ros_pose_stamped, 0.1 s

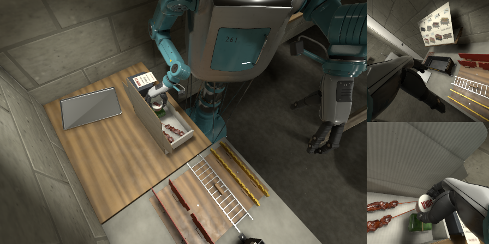R 189 -343 122, 16 -3 -99, 2 -100 4, 41, tips 15 17 124, 22 73 125, 4 73 125. L 535 25 518, 0 0 -100, -100 0 0, 96, tips 15 12 123, 21 -106 124, 4 -106 125. Base. Camera 716 -309 899, -48 10 -87, 9 99 6
right_pose: {position: {x: 0.1888, y: -0.3430, z: 0.1218}, orientation: {x: 0.996, y: 0.009, z: 0.082, w: 0.018}}
right_gripper: {position: 0.0406}
right_thumb: {thumb_x: 0.0152, thumb_y: 0.0172, thumb_z: 0.1240}
right_index: {index_x: 0.0216, index_y: 0.0732, index_z: 0.1251}
right_middle: {middle_x: 0.0041, middle_y: 0.0725, middle_z: 0.1252}
left_pose: {position: {x: 0.5352, y: 0.0252, z: 0.5178}, orientation: {x: 0.707, y: -0.707, z: 0.000, w: 0.002}}
left_gripper: {position: 0.0960}
left_thumb: {thumb_x: 0.0152, thumb_y: 0.0120, thumb_z: 0.1231}
left_index: {index_x: 0.0212, index_y: -0.1057, index_z: 0.1242}
left_middle: {middle_x: 0.0041, middle_y: -0.1062, middle_z: 0.1253}
base: {forward: 0.0000, left: 0.0000, turn_left: 0.000}

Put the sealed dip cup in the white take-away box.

right_pose: {position: {x: 0.2019, y: -0.3189, z: 0.1226}, orientation: {x: 0.995, y: 0.082, z: 0.058, w: -0.013}}
right_gripper: {position: 0.0261}
right_thumb: {thumb_x: 0.0161, thumb_y: 0.0278, thumb_z: 0.1224}
right_index: {index_x: 0.0204, index_y: 0.0660, index_z: 0.1243}
right_middle: {middle_x: 0.0047, middle_y: 0.0686, middle_z: 0.1240}
left_pose: {position: {x: 0.5353, y: 0.0254, z: 0.5177}, orientation: {x: 0.707, y: -0.707, z: 0.000, w: 0.002}}
base: {forward: 0.0000, left: 0.0002, turn_left: 0.000}
